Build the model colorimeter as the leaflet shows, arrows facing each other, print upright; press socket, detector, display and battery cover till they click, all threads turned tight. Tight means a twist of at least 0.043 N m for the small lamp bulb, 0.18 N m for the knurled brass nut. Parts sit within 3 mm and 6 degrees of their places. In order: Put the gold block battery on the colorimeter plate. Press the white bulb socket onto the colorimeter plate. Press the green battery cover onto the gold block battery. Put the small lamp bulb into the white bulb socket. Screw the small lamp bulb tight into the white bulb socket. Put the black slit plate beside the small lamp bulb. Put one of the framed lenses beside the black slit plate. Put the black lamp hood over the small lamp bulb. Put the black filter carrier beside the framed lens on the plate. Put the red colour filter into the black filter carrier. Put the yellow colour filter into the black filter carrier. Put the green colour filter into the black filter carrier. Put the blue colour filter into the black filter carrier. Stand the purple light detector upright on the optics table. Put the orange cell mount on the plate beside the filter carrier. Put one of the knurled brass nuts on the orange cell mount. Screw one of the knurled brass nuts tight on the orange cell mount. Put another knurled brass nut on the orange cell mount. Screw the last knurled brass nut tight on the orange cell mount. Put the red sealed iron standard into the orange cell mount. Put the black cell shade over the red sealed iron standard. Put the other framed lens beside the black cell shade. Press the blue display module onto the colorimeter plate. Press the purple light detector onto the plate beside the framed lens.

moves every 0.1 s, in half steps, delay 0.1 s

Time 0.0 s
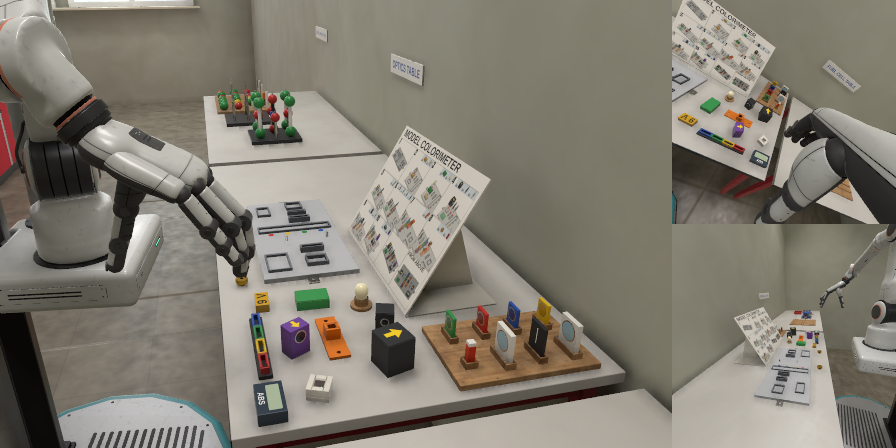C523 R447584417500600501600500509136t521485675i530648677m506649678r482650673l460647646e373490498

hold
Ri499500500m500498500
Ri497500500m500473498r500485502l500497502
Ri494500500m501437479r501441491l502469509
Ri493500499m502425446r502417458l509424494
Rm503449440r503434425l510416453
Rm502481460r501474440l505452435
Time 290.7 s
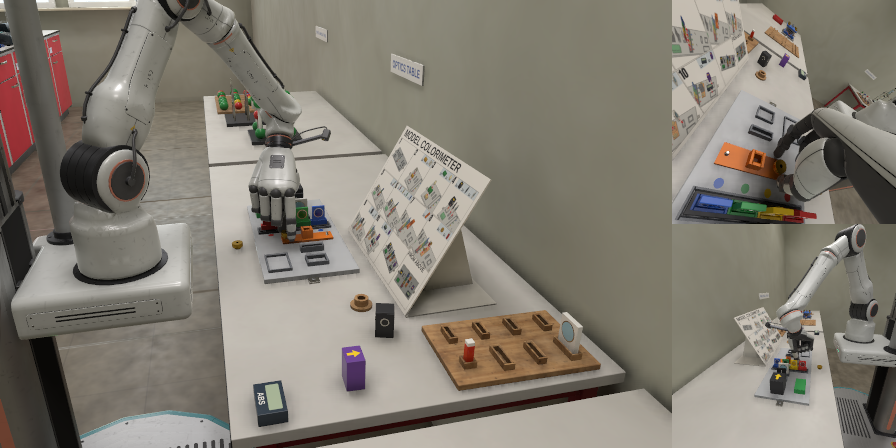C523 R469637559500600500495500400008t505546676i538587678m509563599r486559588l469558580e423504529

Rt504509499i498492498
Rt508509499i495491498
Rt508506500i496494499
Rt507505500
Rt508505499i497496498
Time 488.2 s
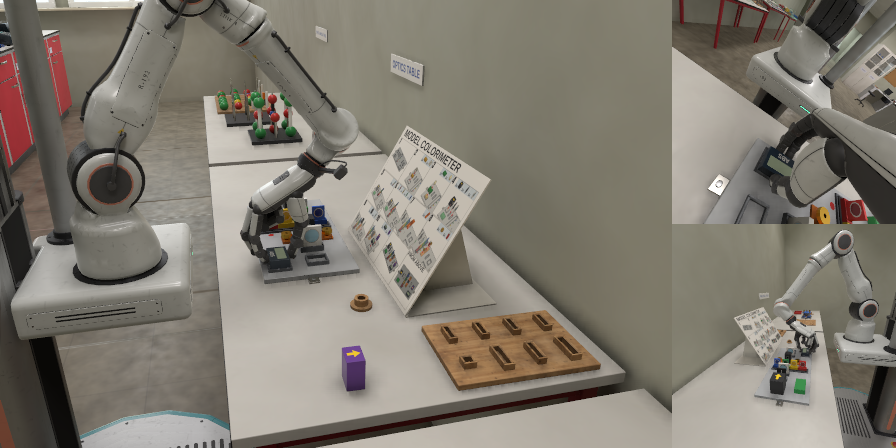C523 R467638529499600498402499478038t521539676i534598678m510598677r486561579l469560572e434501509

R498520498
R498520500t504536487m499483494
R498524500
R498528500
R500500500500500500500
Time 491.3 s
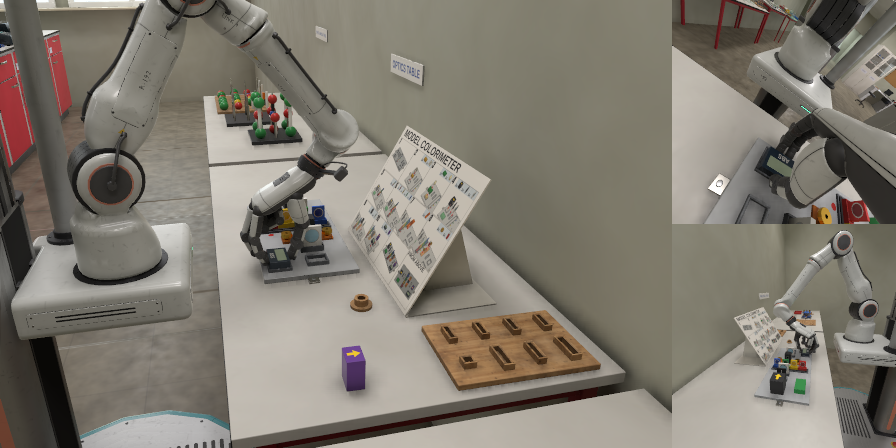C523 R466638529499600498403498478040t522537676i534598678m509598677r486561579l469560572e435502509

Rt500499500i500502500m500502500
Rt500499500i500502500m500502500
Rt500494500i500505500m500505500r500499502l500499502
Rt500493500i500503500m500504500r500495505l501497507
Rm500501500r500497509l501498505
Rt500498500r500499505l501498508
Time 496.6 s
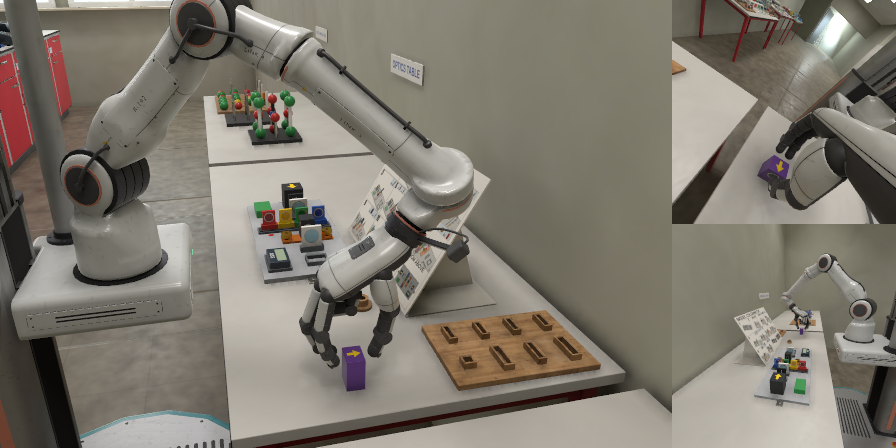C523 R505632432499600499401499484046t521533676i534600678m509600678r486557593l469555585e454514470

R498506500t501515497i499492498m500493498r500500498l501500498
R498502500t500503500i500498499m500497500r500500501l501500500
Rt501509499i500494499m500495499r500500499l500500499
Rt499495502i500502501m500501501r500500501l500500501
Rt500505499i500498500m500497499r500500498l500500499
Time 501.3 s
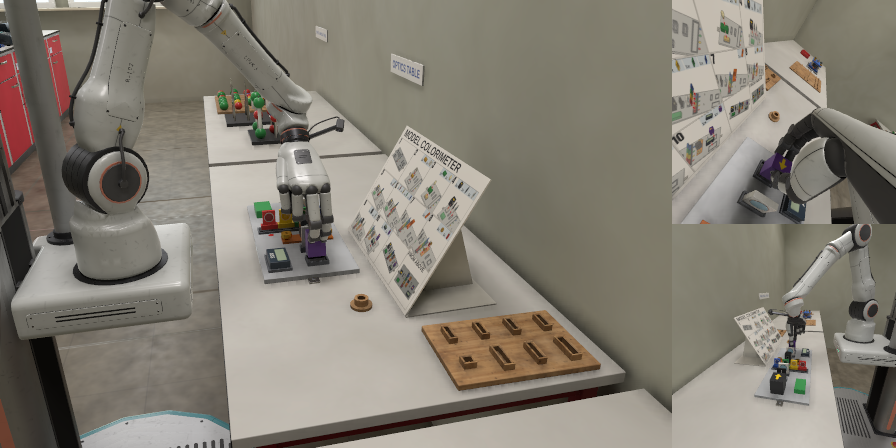C523 R487626532502600498523497403024t522546675i534590677m509591677r485560580l469560572e418496510

hold
R500498498
hold
R500500498
R500504498
R502508498502502500500
R502510498
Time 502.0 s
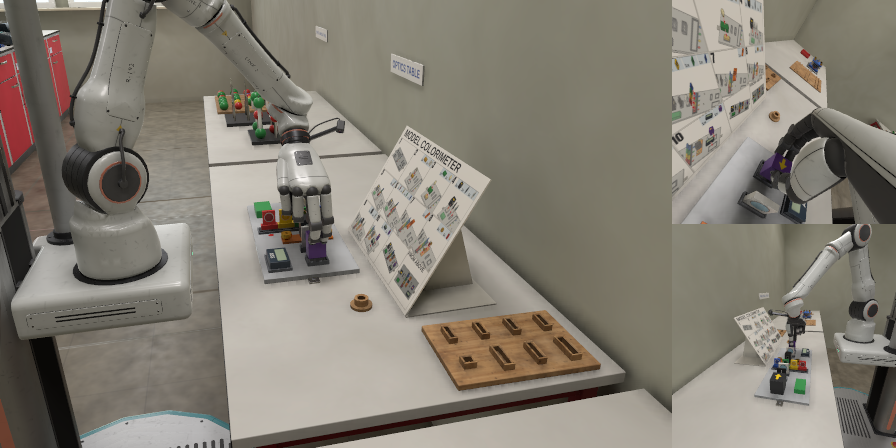C523 R487627532501600498523497403024t522546675i534590677m509591677r485560580l469560572e418496510

R502508498
R500508498
R498508498
R498508498
R500508498
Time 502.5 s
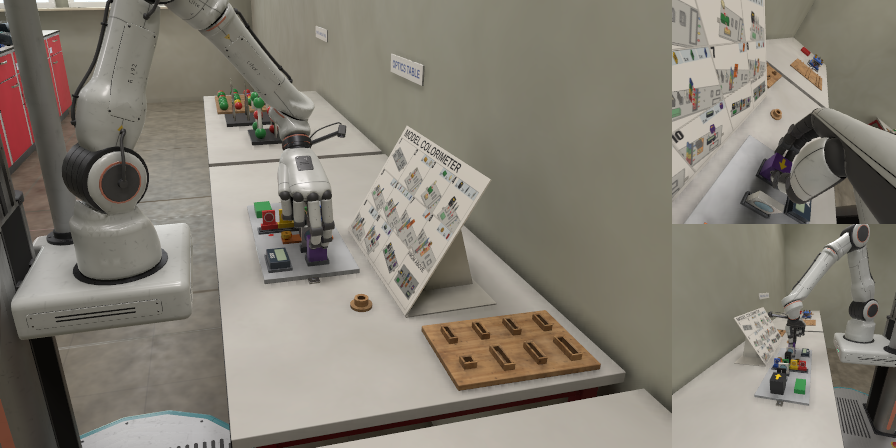C523 R488630532501600498523498403024t522546675i534590677m509591677r485560580l469560572e420497511

R500508498
R500506498
R498498498
hold
hold
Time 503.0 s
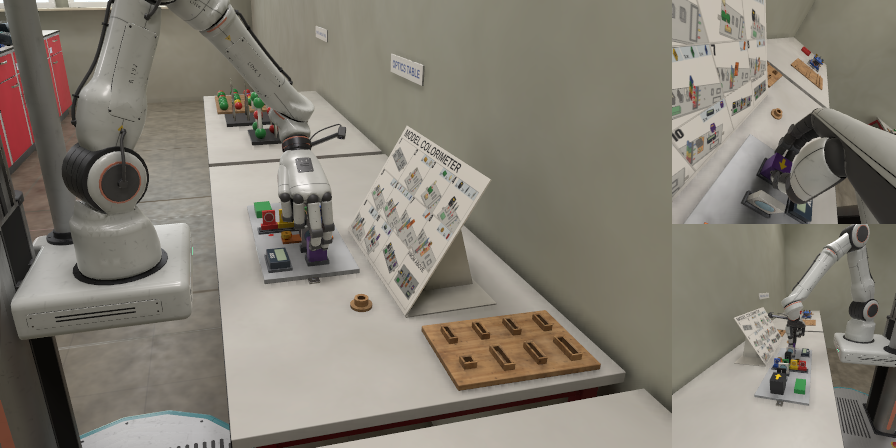C523 R488631532501600498523498403024t522546675i534591677m509591677r485560580l469560572e420497512

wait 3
R500502498t502532488i497483495m499484494r500501499
R500506498
R500510498
R498514498
R498518498500500502500
R498522496t504533487
R498524496
R498528496
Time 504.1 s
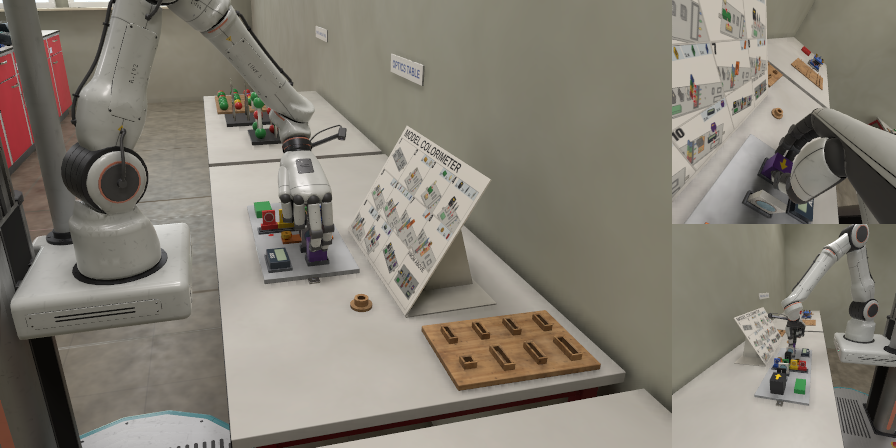C523 R488631532502600498522498403023t521546675i533590677m508591677r486561579l469560572e421497512

R498532496
R502500498500500500500
R500500498
hold
R500502498
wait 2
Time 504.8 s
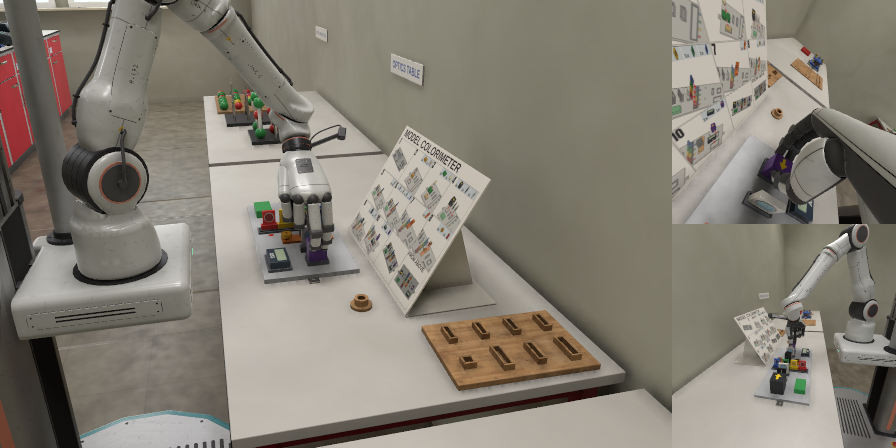C523 R488631532502600498522498403024t521546675i533590678m508591677r486561579l469560572e421497512

R500502498500500502500
R498502496
R498500496
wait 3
R498498498
R498496498
hold
R500494496
R498498498
hold
hold
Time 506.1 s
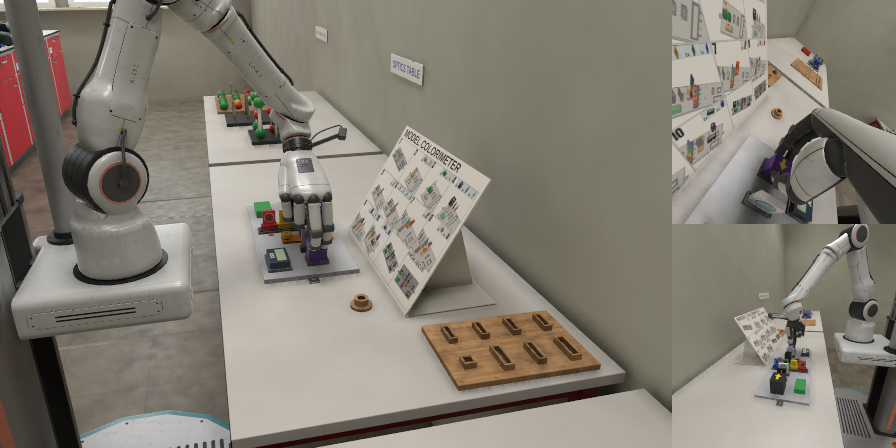C523 R488631532501600498523498403025t521545675i533591678m508591677r486561579l469560572e421497512

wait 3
Rt502519494i499491497m500491496
Rt500502500i500499500m500499500
Rt500499500i500501500m500501500
Rt500499500i500501500m500501500
Rt500499500i500502500m500502500
Rt500498500i500502500m500502500
Rt500497500i500503500m500503500
Rt500497500i500502500m500502500r500500501l500500501
Rt500496500r500496504l500499502
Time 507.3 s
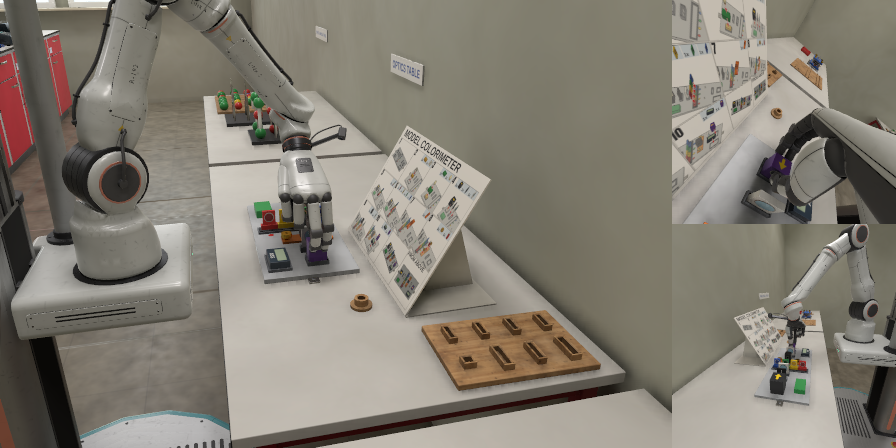C523 R488631532501600498522498403034t521540676i533595678m508596678r486561580l469560572e421497512

Rt500497501i500501500m500501500r500497509l501497507
R500496498r500499506l501498504
R500490496t500499501r500500504l501498507
R500478498t500499500r500500503l501499506
R500466498
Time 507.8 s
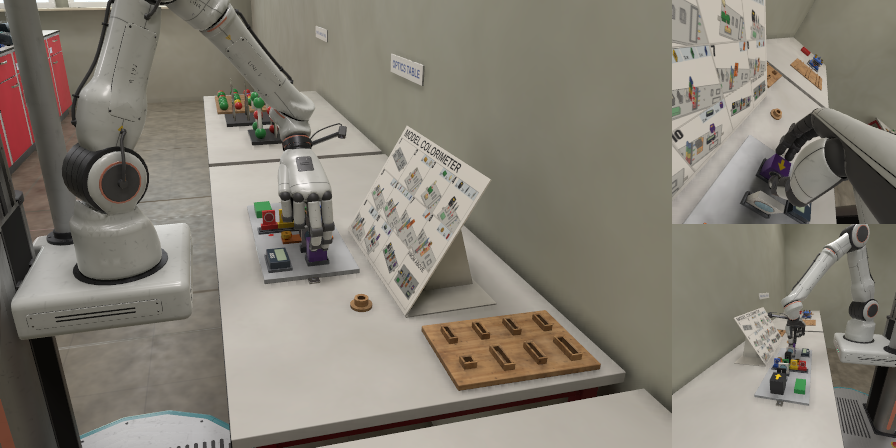C523 R488629532501600498523498403038t521537677i533596678m508596678r486557589l469556582e419496511

R500462498i501500500r500500503
R500468498r500500503l501500501
R498478498r500500503
hold
hold
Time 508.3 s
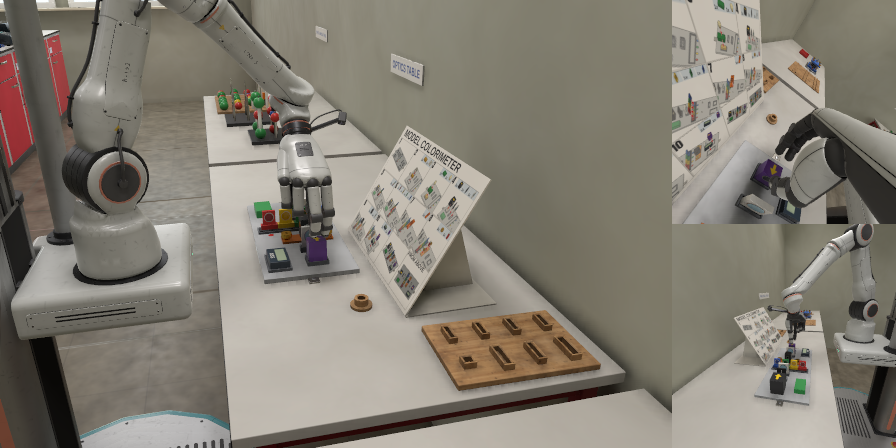C523 R488622532501600498522498403039t521536676i534596678m508596678r486557593l470556584e416495508

R500500498
hold
R500486498t500495500i500506500m500506500
R500462498t500489500i500511500m500511500
R500436494t500485500i500515500m500515500
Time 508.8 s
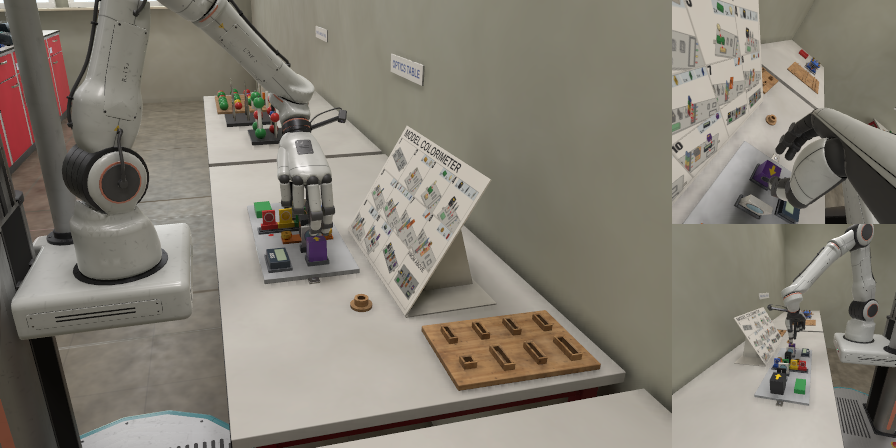C523 R488620532501600498522498403046t521533676i534600678m508600678r486557593l470556584e416494507

R502412488t500485500i500515500m500515500
R502406478
R506410468
R506432462
R506462462
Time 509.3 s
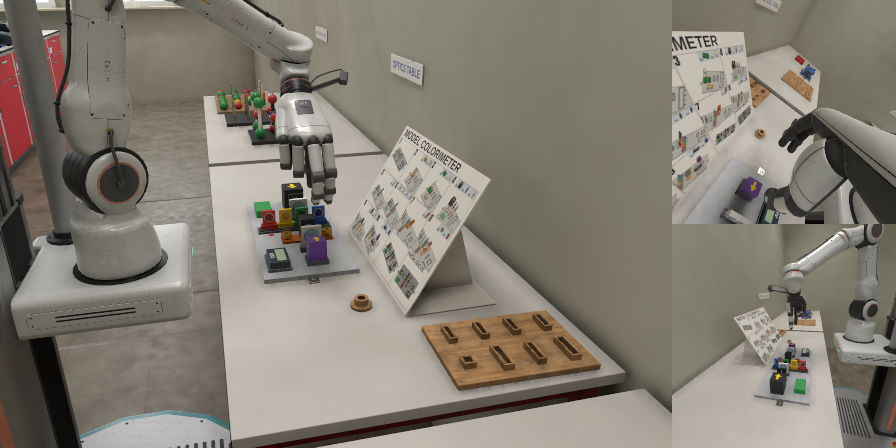C523 R489596526501600499523499403080t521516676i534617678m509617678r486557593l470556584e405491496

R504484470
R502496484
hold
hold
hold
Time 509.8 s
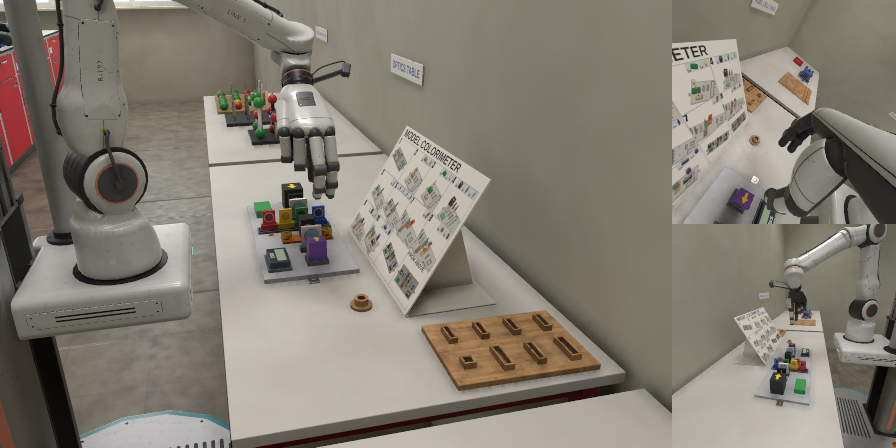C523 R490594522501600499523498403080t521516676i534617678m509618678r486557593l470556584e403491494

hold
hold
hold
hold
hold
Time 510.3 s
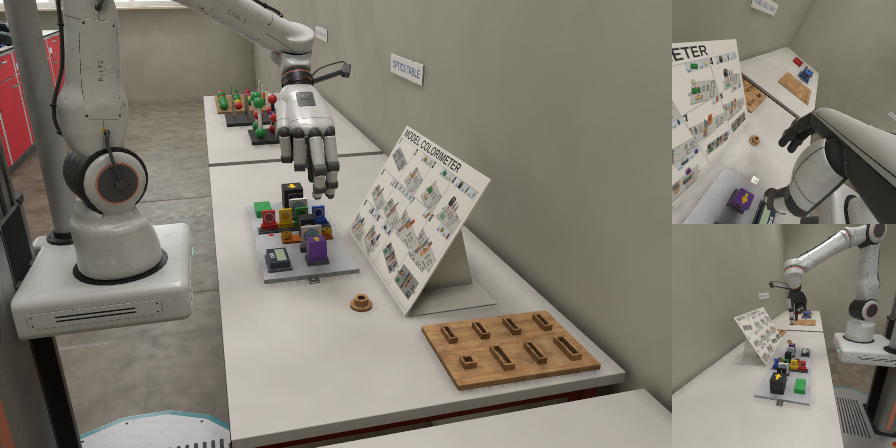C523 R490594522501600498522498403080t521516676i534617678m509618678r486557593l470556584e403491494

hold
hold
hold
hold
hold
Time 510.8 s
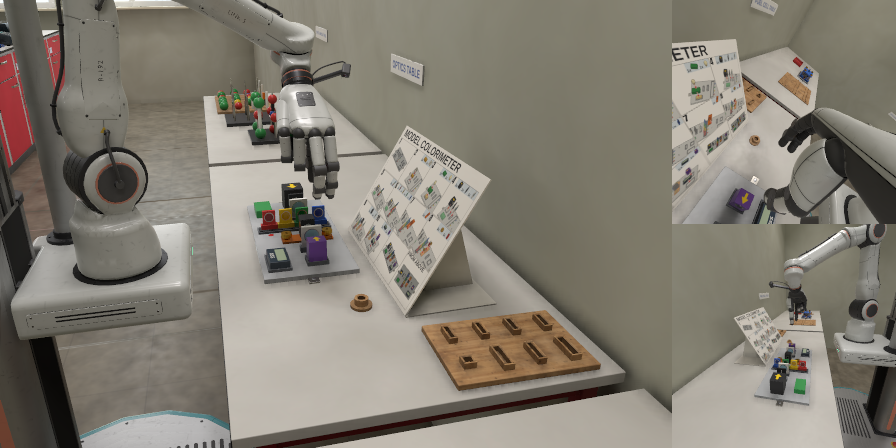C523 R490594522501600498522498403080t521516676i534617678m509618678r486557593l470556584e403491494

done
